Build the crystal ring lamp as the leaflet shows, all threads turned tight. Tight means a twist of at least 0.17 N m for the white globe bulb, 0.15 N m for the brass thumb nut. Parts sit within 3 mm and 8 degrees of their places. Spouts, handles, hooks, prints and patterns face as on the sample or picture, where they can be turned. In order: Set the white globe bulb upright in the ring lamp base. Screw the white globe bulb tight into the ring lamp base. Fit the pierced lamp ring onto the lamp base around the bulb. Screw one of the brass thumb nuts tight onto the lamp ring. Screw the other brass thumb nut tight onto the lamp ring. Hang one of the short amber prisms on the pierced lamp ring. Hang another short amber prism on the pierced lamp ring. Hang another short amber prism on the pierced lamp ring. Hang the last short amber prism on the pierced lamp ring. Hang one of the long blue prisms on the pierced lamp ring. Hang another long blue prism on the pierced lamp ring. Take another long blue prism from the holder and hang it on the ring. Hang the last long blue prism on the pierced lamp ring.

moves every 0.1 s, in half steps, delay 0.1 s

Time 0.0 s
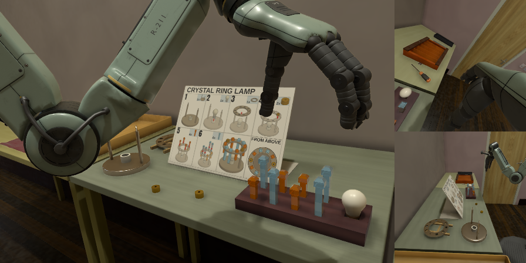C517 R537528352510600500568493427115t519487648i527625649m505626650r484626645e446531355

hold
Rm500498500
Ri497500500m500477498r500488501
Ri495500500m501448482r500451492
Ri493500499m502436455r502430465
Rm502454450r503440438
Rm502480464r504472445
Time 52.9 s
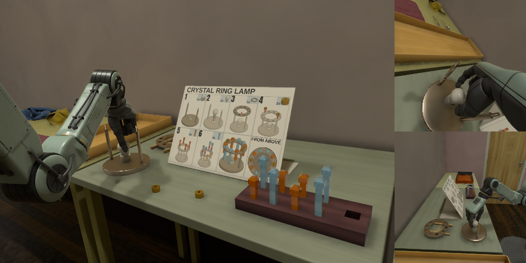C517 R428580487500600500501500600027t507524649i533587650m508554584r486550575e413559382

Rt503511500i498490499
Rt508510501i495490499
Rt509506501i495493499
Rt508504501i495495499
Rt509503500i493496498
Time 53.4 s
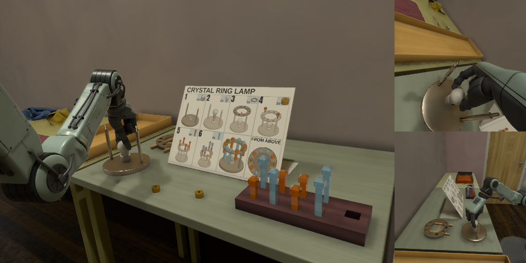C517 R428580487500600500501500600007t498537649i542574650m508554584r486550575e413559382

Rt511502500i492497498
Rt513502499i490498498
Rt515503499i490497498
Rt515505498i490496498
Rt514507498i491494498
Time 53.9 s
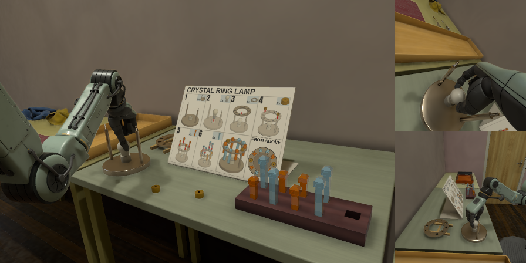C517 R428580487500600500501500600018t505531649i533580650m508554584r486550575e413559382

R499500499t511508498i492493498
Rt506499500i495501500
Rt504496500i498504500
R500500500500500500500t503495500i500505500
Rt496497500i505503500
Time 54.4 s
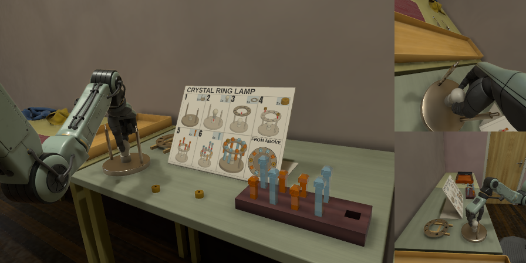C517 R428580487500600500500500600024t517526649i520585650m508554584r486550575e413559382

Rt486501500i513499500
Rt479507500i520493500
R500500500t480511499i519489500
Rt489511499i510490500
Rt499511500i501490499
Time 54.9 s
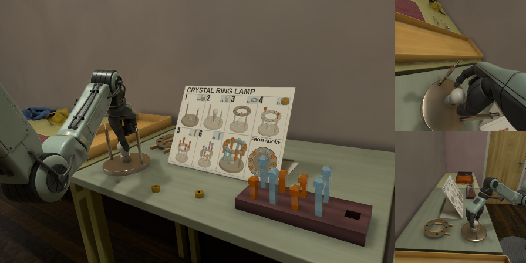C517 R428580487500600500500500600024t502526649i538585650m508554584r486550575e413559382

Rt506511501i494490499
Rt508510501i494491498
Rt508505501i495494499
Rt509503500i495496498
Rt511502500i493497498
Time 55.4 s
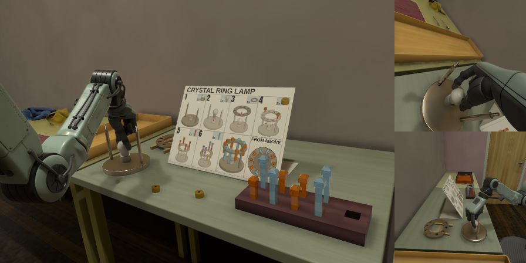C517 R428580487500600500500500600008t498537649i541574650m508554584r486550575e413559382

Rt513501500i491498498
Rt515502499i489498498
Rt516503499i489497498
Rt516504499i489496498
Rt515505499i491494498
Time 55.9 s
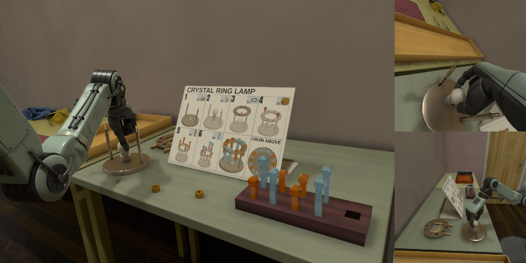C517 R428580487500600500500500600018t506531648i530581650m508554584r486550575e413559382

Rt514506500i494493499
Rt509504500i497496500
Rt506498500i499503500
Rt505494500i500506500
hold
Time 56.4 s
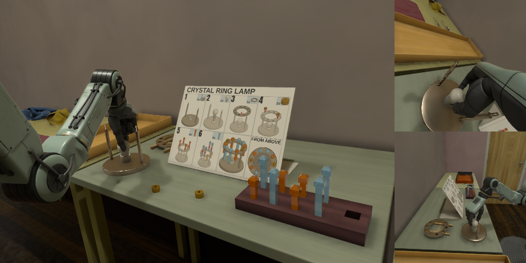C517 R428580487500600500500500600023t516527649i520584650m508554584r486550575e413559382

hold
hold
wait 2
Rm500499503r500499502
Ri499501500m500499505r500498505
Rm500499505
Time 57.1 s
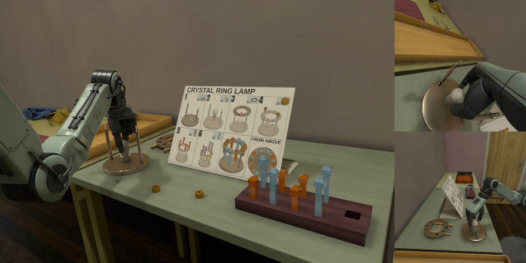C517 R428580487500600500500500600030t520522649i520589650m508554584r486550575e413559382

Ri500502500
Ri500501500
Rt500504500i500496500
Rt500507500i500492500
Rt500505500i500495500
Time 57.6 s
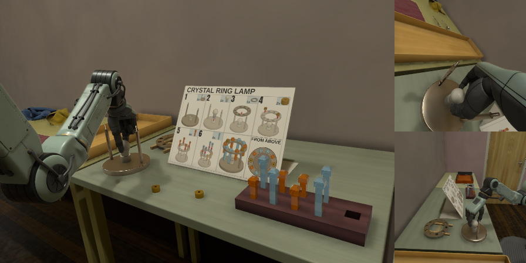C517 R428580487500600500500500600030t520523649i520590650m508553589r486548580e413559382

Rt499500500i500494500
Rt500504499i501495499
Rt501514497i502485497m500500497r500501497
Rt502524494i504477493m500499496r500500496
R500500497t502526494i504475493
Rt502526493m500500496r500500497
Ri504475493m500500496r500500497
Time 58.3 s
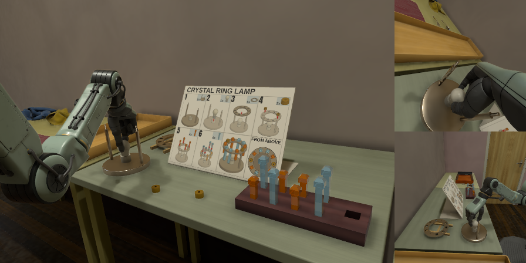C517 R428580487500600500501500600021t520527648i520583650m508552586r486549577e413559381

Rm500500496r500500497
R500502500m500500496r500501497
R500504500500508500500i503474492m500500496r500501497
R500506500500522500500
R500506500500532500500m500501497r500501497
